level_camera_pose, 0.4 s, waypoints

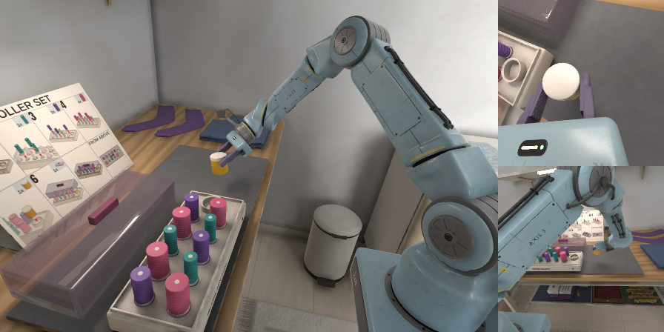R -63 408 768, -73 60 -33, -36 6 93, 48. Base. Camera 523, 4 50 87, 100 -7 0
R484602442427560467464506593048 B500500500

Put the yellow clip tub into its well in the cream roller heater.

R482597414446558439427502568046
